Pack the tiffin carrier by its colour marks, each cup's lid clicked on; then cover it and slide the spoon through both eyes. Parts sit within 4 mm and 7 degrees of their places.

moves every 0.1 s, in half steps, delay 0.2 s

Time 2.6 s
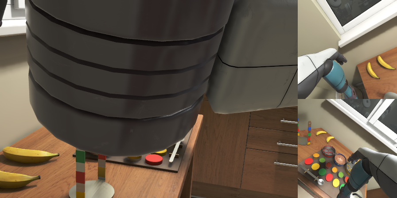C515 R531544531499600500401499511119t521486652i530630654m506630655e636408532 L440520411500600499599500489119t522514652i530370654m506370654e497503303

hold
R500496500
R500490500
R500484500e494480476
R500478500e500480473
R500478500e507486481
R498482501e513496491
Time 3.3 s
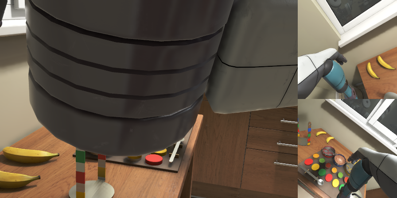C515 R531540531500600501401499511119t521486652i530630654m506630655e635405527 L440520411500600499599500489119t522514652i530370654m506370654e497503303

R498490501e511502498
R500496500e504500499
hold
hold
hold
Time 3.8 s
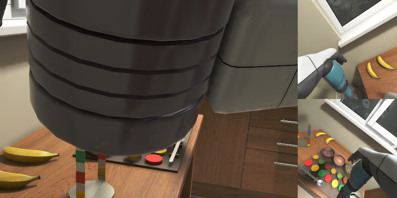C515 R531538531499600500401499511119t521486652i530630654m506630655e637404526 L440520411500600499599500489119t522514652i530370654m506370654e497503303

B499499500
B497495500
B495489500
B492483500
B490479500
B488475500
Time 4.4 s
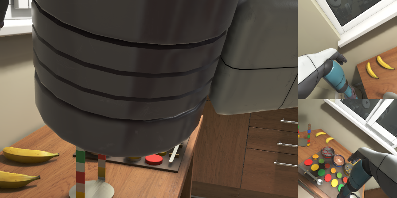C515 R532537532500600501401500511119t521486652i530630654m506630655e639404528 L441520412500600500599500489119t522514652i530370654m506370654e498503305

B486471500
B484468500
B483466500
B483464500
B483464500
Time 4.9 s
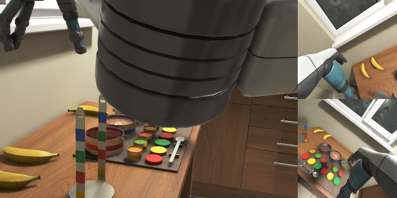C515 R542538548500600501401500511119t521486652i530630654m506630655e650404545 L450520428500600500599500489119t522514652i530370654m506370654e509503322

B483465500
B483466500
B484467500
B486470500
B488474500
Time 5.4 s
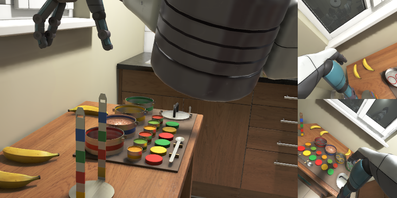C515 R552538565499600500401499511119t521486652i530630654m506630655e659404560 L461520445500600499599500489119t522514652i530370654m506370654e518503337

B489478500
B491482501
B494487501
B496492500
hold
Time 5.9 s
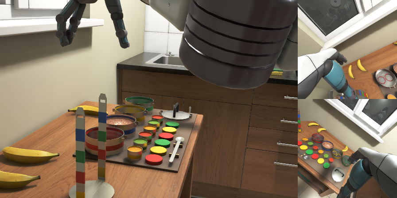C515 R561538579499600500401499511119t521486652i530630654m506630655e667404574 L469520459500600499599500489119t522514652i530370654m506370654e527503351

hold
hold
hold
hold
hold
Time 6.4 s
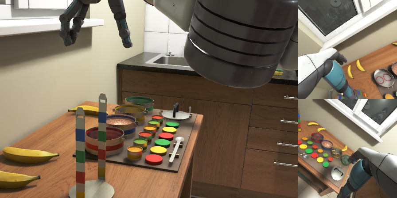C515 R561538579499600500401499511119t521486652i530630654m506630655e668404575 L470520460500600499599500489119t522514652i530370654m506370654e527503351

E504500
E523499
E552498
E577497
E584496
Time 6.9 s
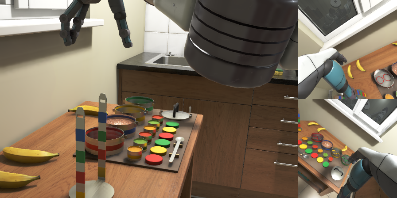C515 R561538580499600500401499511119t521486652i530630654m506630655e668404575 L470520460500600499599500489119t522514652i530370654m506370654e527503352

E569497
hold
hold
hold
hold
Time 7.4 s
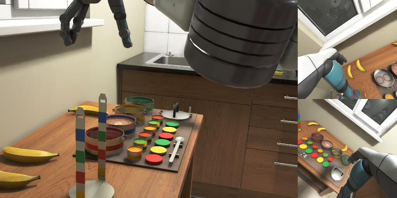C515 R561538580499600500401499511119t521486652i530630654m506630655e668404575 L470520460500600499599500489119t522514652i530370654m506370654e527503352

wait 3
Rm500499500
Ri498500500m500485501
Ri495500500m500447484
Ri493500499m502431455
Ri494500499m503448446
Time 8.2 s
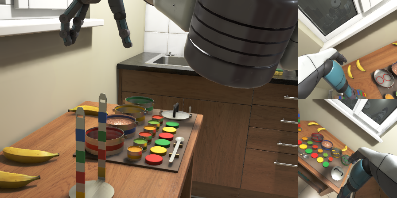C515 R561538580499600500401499511119t521486652i529630654m506626655e668404575 L470520460500600499599500489119t522514652i530370654m506370654e527503352

Rm502478461
hold
Rm500498492
Rm500500495
Rt500501500i500495501
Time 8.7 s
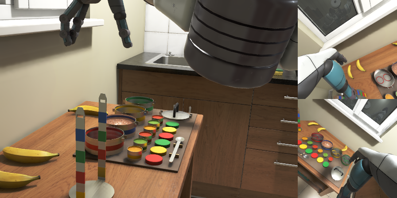C515 R561538580499600500401499511085t521486652i522629653m508554598e668404575 L470520460500600499599500489119t522514652i530370654m506370654e527503352

Rt500504501i500489502 L504500492
Rt500507501i500487501 L510500480
Rt500509501i500487501 L520500456
Rt500510500i500489500 L531500432
Rt500510500i500490500 L541500410e547504416
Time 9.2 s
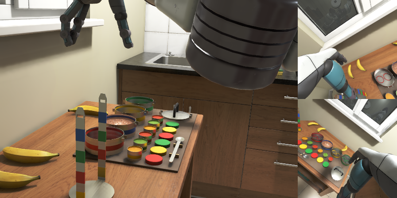C515 R561538580499600500401499511076t522490653i522619654m508554593e668404575 L471520458500600499599500489119t522514652i530370654m506370654e528503350

Rt500510500i500490500 L547500395e560502404
Rt500511500i500494500 L549500390e569502401
Rt500511500i500495500 L549500390e576502403
Rt500501500i500498500 L550498392e583502405
Rt500511500i501486499m500500497 L551500390e593498408
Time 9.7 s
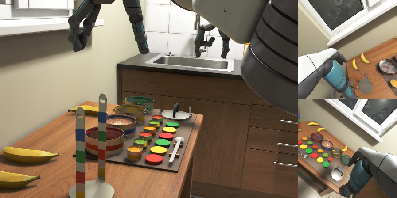C515 R561538580499600500401499511051t522507653i522602654m508554593e667404575 L482520433499600500599501489119t522514652i530370654m506370654e542505327

Rt500501500i500499500m500500499 L551502389e601494409
Rt499504500i499502500 L549500390
Rt500501500 L549500390
L549500390
L549498390
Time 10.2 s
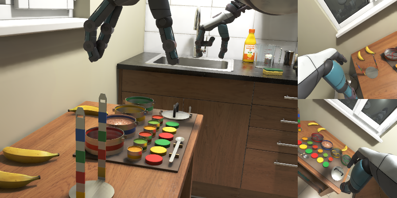C515 R561538580499600500401499511040t522515653i522597654m508554592e668404575 L496520403499600500599501489119t522514652i530370654m506370654e569504301

L549500390
L550500392
L550498392
L550498392
L550500392e647468481
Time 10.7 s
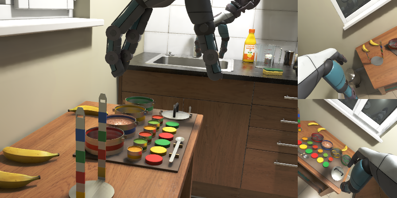C515 R561538580499600500401499511040t522516653i521599654m508554592e668404575 L510520370500600500599500489119t522514652i530370654m506370654e613497282

L546500400e630476493
L541500410e609484499
L529500432e578488503
L518500459
L509502481
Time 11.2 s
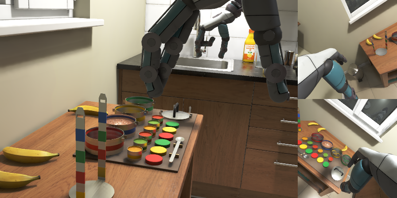C515 R561538580499600500401499511040t522516653i521599654m508554592e668404575 L523520343500600500599500489119t522514652i530370654m506370654e646491280

hold
L499500498
hold
hold
hold
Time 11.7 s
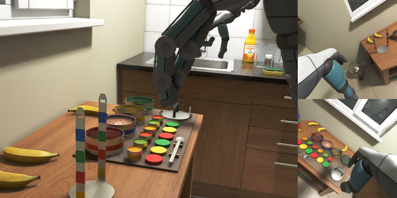C515 R561538580499600500401499511040t522516653i521599654m508554592e668404575 L525520339500600500599500489119t522514652i530370654m506370654e649490281

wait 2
R501500502500502500500
R504502505498504501500
R506504506497506499500e511508507
R507504508497506499500e514512510
R509504510496508499500e521516514
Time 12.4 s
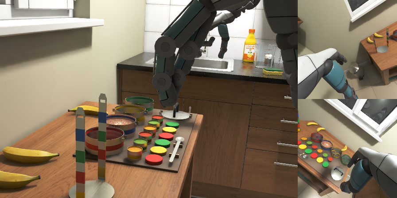C515 R562538580499600500401499512040t522516653i521599654m508554592e669405576 L525520339500600500599499489119t522514652i530370654m506370654e648490281

R510506512496510499500e524520517
R510508512494510500500e527526521
R512510513494512500500e531530524
R512512513494514500500e534534527
R512514511493514498500e532540530
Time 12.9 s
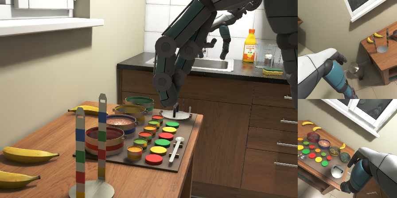C515 R564540583500600495402501521040t522516653i521599654m508554592e677412582 L525520339500600500599500489119t522514652i530370654m506370654e648490281

R512518511493514498500e533544532
R512518511491516499500e533548532
R511520509491518497500e534552533
R511522507491516497500e532558536
R509526503489516497500e530562537
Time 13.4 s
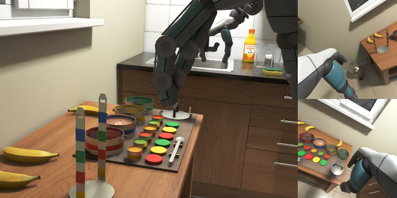C515 R567544586499599488406504534040t522516653i521599654m508554592e684422589 L525520339500600500599500489119t522514652i530370654m506370654e648490281

R507528502489518497500e527566538
R504530499490518495500e520570538
R499530496490516495500e516572539
R496530493488514495500e512574538
R494530489490514495500e506576538
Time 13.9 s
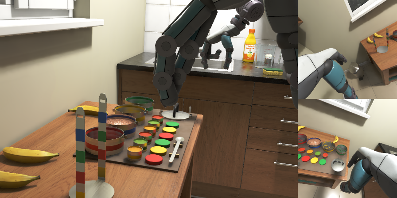C515 R570552586500597476414512549040t522516653i521599654m508554592e693443601 L525520339500600500599500489119t522514652i530370654m506370654e648490281

R491532486489516493500e499578538
R488530483491514492500e492580536
R483528480492514494500e488580535
R481526479492512494500e481578533
R478524478494512494500e472574532
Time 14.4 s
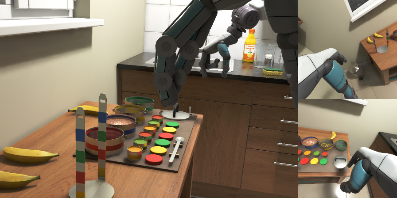C515 R567560582501594466422522559040t522516653i521599654m508554592e692465611 L525520339500600500599500489119t522514652i530370654m506370654e648490281

R475522474496512493500e465572530
R475518472498510492500e458570528
R473514473498508492500e453566525
R469510474500508494500e451558524
R468508472502510493500e444554522
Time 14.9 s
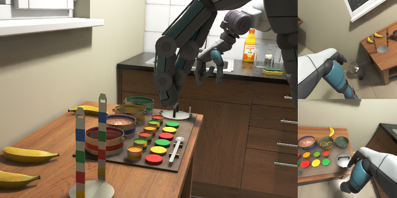C515 R561566575502592461431530566040t522516653i521599654m508554592e683484619 L525520339500600500599500489119t522514652i530370654m506370654e648490281

R468504472504510492500e437548520
R468500472505508494500e433542515
R466498473505506496500e433536513
R464500473507504496500e428532512
R462500472510504497500
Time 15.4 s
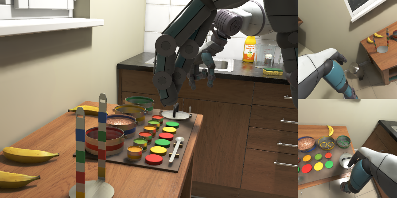C515 R552567568504592462438532572040t522516653i521599654m508554592e666496623 L525520339501600500599499489119t522514652i530370654m506370654e648490281

R464500472511504496500
R464496473511504496500
R463492476512504498500e421508502
R466490477515502500500e422500499
R467488481515502500500e425494496
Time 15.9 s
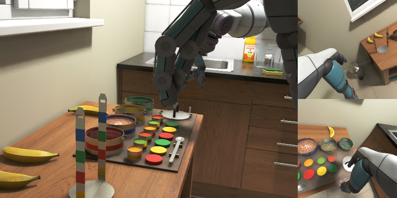C515 R542567561506595471443527577040t522516653i521599654m508554592e645501625 L525520339500600499599499489119t522514652i530370654m506370654e648490281

R470486484515504500500e434492496
R472482486515504502500e437488493
R475482487513504502500e443486491
R476482489513502502500e446486490
R478482490513502502500e451482490
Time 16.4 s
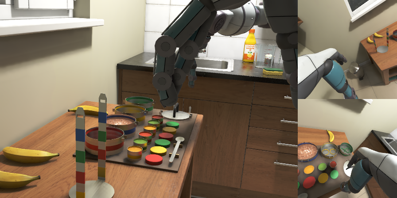C515 R535563557505598482445518582040t522516653i521599654m508554592e630499624 L525520339500600499599499489119t522514652i530370654m506370654e648490281

R481482491513504502500e455484491
R483482493511504503500e462484491
R486482494509502503500e470482493
R488484495509502503500e472484492
R489488497507502502500e477488495
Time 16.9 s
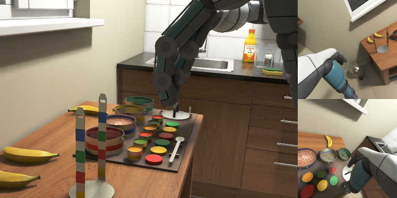C515 R529558555502600494447507585040t522516653i521599654m508554592e618495621 L525520339500600499599499489119t522514652i530370654m506370654e648490281

R491492499505502503500e484492495
R493492498504500501500e488494495
Re492494496
hold
hold
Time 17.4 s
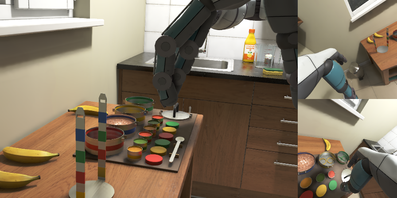C515 R526555555500600500448500586040t522516653i521599654m508554592e613492620 L525520339500600500599500489119t522514652i530370654m506370654e648490281

R500514500501502502500
R500532500
R500562500500500500500
R500588500
R502602499e486530496
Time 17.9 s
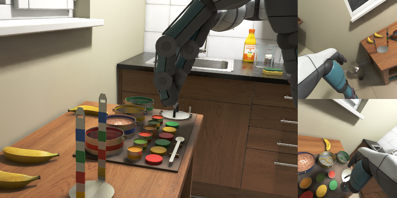C515 R526560555499600500449499586040t522516653i521599654m508554592e611494619 L525520339500600500599500489119t522514652i530370654m506370654e648490281

R502602499e484526495
R502580499e489522497
R502554499e491516497
R500528500
R500512500
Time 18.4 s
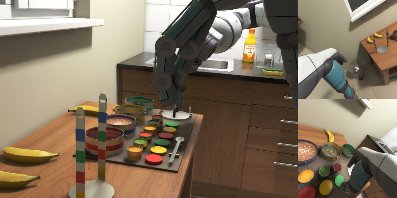C515 R526583555500600500449500586040t522517653i521599654m508554592e608500618 L525520339501600500599499489119t522514652i530370654m506370654e648490281

hold
hold
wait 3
R501502502
R503504503
R506514505
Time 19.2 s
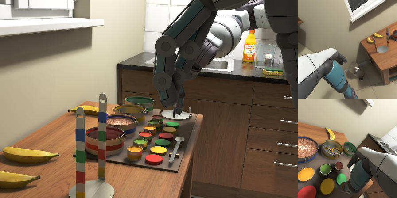C515 R526587555500600500449500586040t522517653i521599654m508554592e607501618 L525520339500600500599500489119t522514652i530370654m506370654e648490281

R506526505
R504538505
R501546502
R500548500
R500542500e488510495
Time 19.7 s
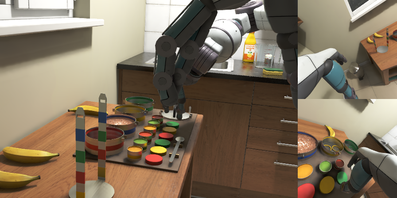C515 R527595556500600500449500586040t522517653i521599654m508554592e607504618 L525520339500600500599500489119t522514652i530370654m506370654e648490281

R502530499
R502518499 L500500500
R500510500
R500506500
hold
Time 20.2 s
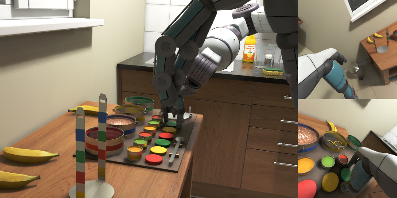C515 R527602556500600500449500586040t521516653i521599654m508554592e605506617 L525520339500600500599500489119t522514652i530370654m506370654e648490281

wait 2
R501504502t500502500i500498500
Rt500506500i500495500
Rt500509500i501491500
Rt500512500i501488500
Rt500507500i501493500
Rt501506499i501495499m500500499
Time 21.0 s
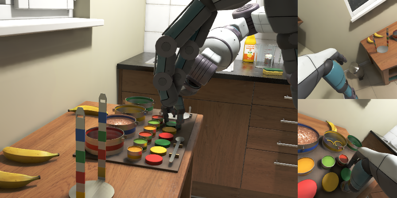C515 R527602556499600500449500586032t521521654i522593654m508554592e605506617 L525520339500600500599500489119t522514652i530370654m506370654e648490281

R499504503t501511498i501490498m501500496
Rt501516497i501487498
Rm500500496
Rt501516497i502486498m500500496
Rm500500496
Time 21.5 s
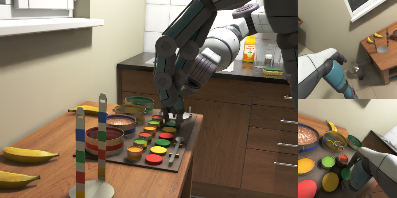C515 R527602556500600500449500586028t521524653i522590654m509554588e605506617 L525520339500600500599500489119t522514652i530370654m506370654e648490281

Rm500500496
Rm500500496
R500502500
R501492502m500500497
R500480500
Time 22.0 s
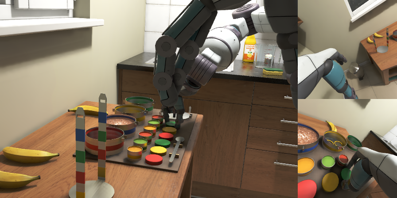C515 R527602556499600500449499586028t521524653i522590654m509554582e605507617 L525520339500600500599500489119t522514652i530370654m506370654e648490281

R495458497500498500500t501515498m500501498
R487440492500492500500e504478501
R468434479500482500500e493472498
R447438466500472500500e479474492
R436454457500466500500e466478486
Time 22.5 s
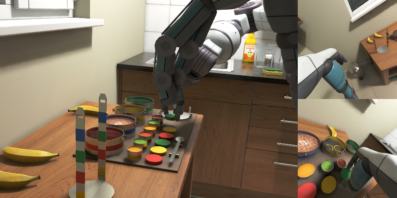C515 R525592555499600500445499584028t521524653i522590654m509555579e607504618 L525520339500600500599500489119t522514652i530370654m506370654e648490281

R434470456500464500500
R451488465500472500500
R471498480500482500500
R487502492
R497504499
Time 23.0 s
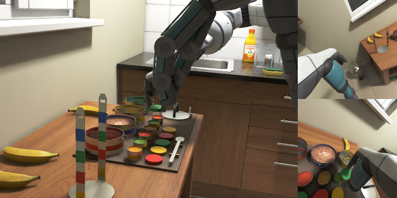C515 R509583544500600501423499564028t521524653i522590654m509555579e598499614 L525520339501600500599499489119t522514652i530370654m506370654e648490281

R500504500498500501500
hold
hold
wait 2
R502504499
R501512497
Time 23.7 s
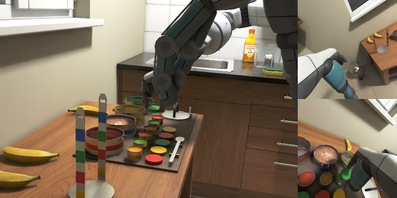C515 R509583544500600500423500563028t521524653i522590654m509555579e598499614 L525520339500600500599500489119t522514652i530370654m506370654e648490281

R499524496
R497534499
R499540498e487510493
R501542497
R499532498
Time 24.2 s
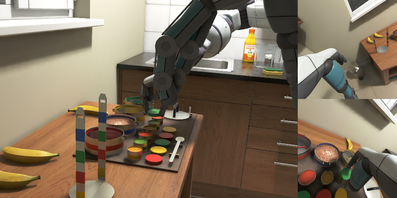C515 R509588543500600500423500563028t521524653i522590654m509555579e597501614 L525520339500600500599500489119t522514652i530370654m506370654e648490281

R500522500
R501514502
R501508502
R500502500
hold
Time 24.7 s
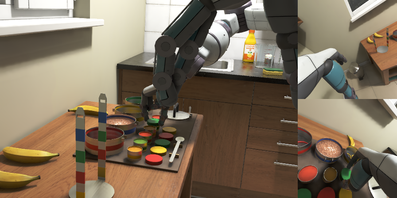C515 R509596543500600500423500563028t521524653i522590654m509555579e595504613 L525520339500600500599500489119t522514652i530370654m506370654e648490281

hold
R500504500t502524495i503477495
R500506500t504534491i505468491
R500510500i505467490
R500514500t504536490i506466490
R500518500
R501522502
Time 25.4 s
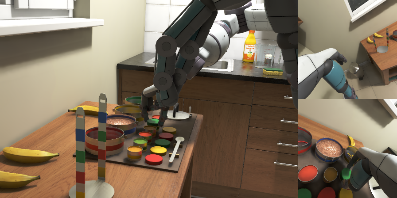C515 R509597543499600501423499563027t521525653i522590654m509555579e595504613 L525520339500600500599500489119t522514652i530370654m506370654e648490281

R501522502
hold
R501516502
R501510502
R501506502
R501504502
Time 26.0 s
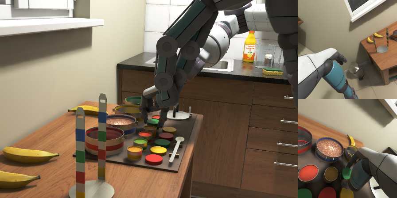C515 R509598543499600500423499564026t522526653i525589655m509555579e594505613 L525520339500600500599500489119t522514652i530370654m506370654e648490281

hold
R503504501
hold
hold
R500504500505500496500t503533491i502469491m500501499e482492491
R497504499513500489500t502526494i501476494
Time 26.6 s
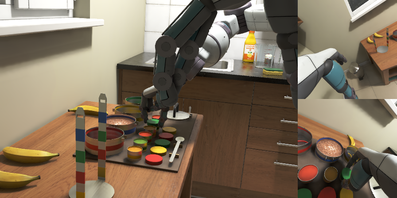C515 R509597543499600500423499563026t522526653i525589655m509555579e595505613 L525520339500600500599500489119t522514652i530370654m506370654e648490281

R494506495525500480500t501519496i500482496
R493508492533500473500t501514498i501487498
R495508491535500472500t501511498i501489498
R496510495528500476500t501509499i501491499
R499510496518500484500t501508499i501492499e453496464
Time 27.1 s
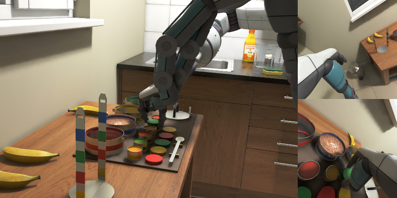C515 R508597543517596522423499563028t521525653i522590655m509556578e578502603 L525520339500600499599499489119t522514652i530370654m506370654e648490281

Rt501507499i501494499e478492484
Rt501506499m500499501
Ri501494499m500499502
Rt501505500i501494500m500499503
Ri501495500m500499503
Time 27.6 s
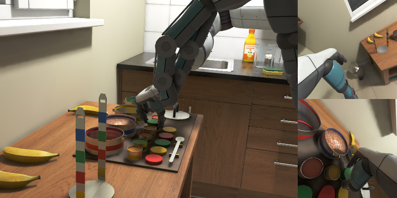C515 R508598542523593530422499563028t520525653i522591654m509556579e572501598 L525520339500600500599500489119t522514652i530370654m506370654e648490281

R501504502t501506499i501493499m500499503
R501494502t501511498i501488498m500500502
R501480502t501517497i502482497m500501500
R501456502t501518497m500501498
R498434507500498500500m500501497
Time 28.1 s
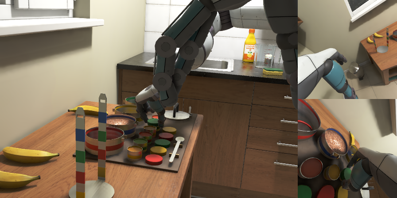C515 R508596543523593530422499563027t521525653i522590655m509555583e572501599 L525520339500600500599499489119t522514652i530370654m506370654e648490281

R496422526500494500500m500500497e532460521
R490424549500490500500i503483496e551456534
R483442579498484501500e576470549
R480464603498480501500e596490558
R479484620498476501500e603502555
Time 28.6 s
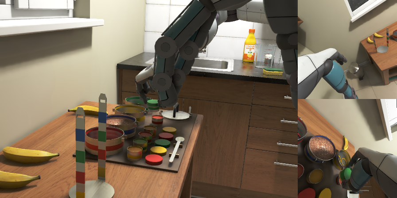C515 R506578553521593531418499557027t520525653i523589655m509555579e584492607 L525520339500600500599500489119t522514652i530370654m506370654e648490281

R475494627497474503500e606506550
R478504629497474503500e602508543
R477506627497474503500e592514534
R477510614497476503500e577516526
R483518600497480503500e558514517
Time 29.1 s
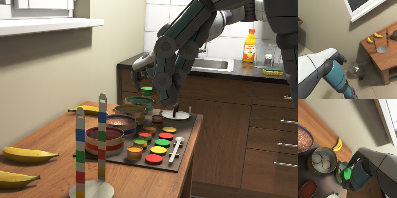C515 R499576586512594533407500536027t520525653i523589655m509555579e611493619 L525520339500600500599500489119t522514652i530370654m506370654e648490281

R489522571499484503500
R492522542501490502500
R495516518
R497508505
R500502500498500501500
